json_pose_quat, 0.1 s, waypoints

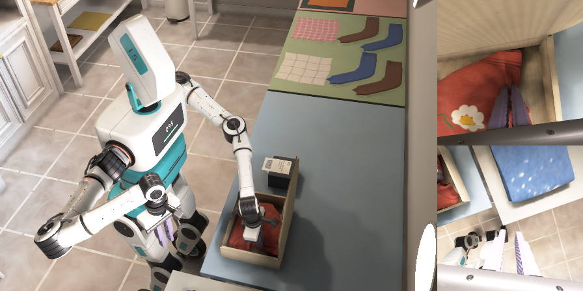R 300 -329 277, 0 0 -100, -34 -94 0, 20. L 518 -72 24, 11 14 -98, 14 -98 -12, 6. Base. Camera 868 -948 1452, -35 63 -69, 90 43 -7
{"right": {"position": [0.300, -0.329, 0.277], "rotation": [0.001, 0.985, -0.173, 0.000], "gripper": 0.020}, "left": {"position": [0.518, -0.072, 0.024], "rotation": [0.066, -0.994, -0.068, -0.058], "gripper": 0.006}, "base": [0.000, 0.000, 0.000]}

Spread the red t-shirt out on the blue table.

{"right": {"position": [0.301, -0.329, 0.277], "rotation": [-0.002, 0.986, -0.169, -0.006]}, "left": {"position": [0.518, -0.068, 0.023], "rotation": [0.067, -0.994, -0.070, -0.056]}}
